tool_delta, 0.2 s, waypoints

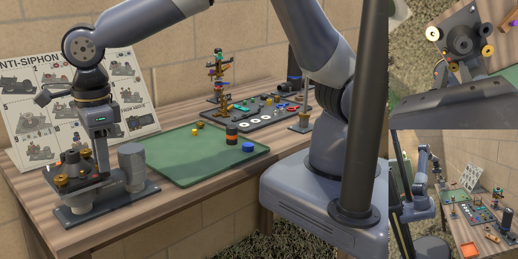R -193 323 654, 0 100 1, -43 -1 90, 30. Base. Camera 443, -2 37 93, 100 4 0

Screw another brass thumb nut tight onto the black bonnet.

R501500499500501398499 B500499500
